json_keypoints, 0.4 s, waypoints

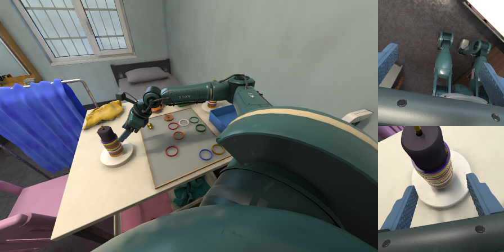R 534 -178 127, 46 54 -71, 76 -64 1, 67. L 351 225 343, 0 0 -100, 0 -100 0, 110. Base. Head -50 41. Camera 84 -64 487, 49 -58 -65, -76 -65 0
{"right": {"points": [479.1, -242.2, 212.5, 500.8, -149.9, 127.1, 567.3, -205.9, 127.7]}, "left": {"points": [350.5, 225.0, 463.4, 350.5, 159.9, 343.4, 350.5, 289.9, 343.3]}, "base": [0.0, 0.0, 0.000], "head": [-0.868, 0.711]}

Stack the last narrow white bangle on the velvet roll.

{"right": {"points": [449.6, -387.1, 181.6, 470.9, -294.6, 96.2, 537.5, -350.5, 96.6]}, "left": {"points": [350.6, 224.9, 463.4, 350.7, 159.9, 343.4, 350.6, 289.9, 343.4]}, "base": [0.0, 0.2, 0.000], "head": [-0.866, 0.711]}
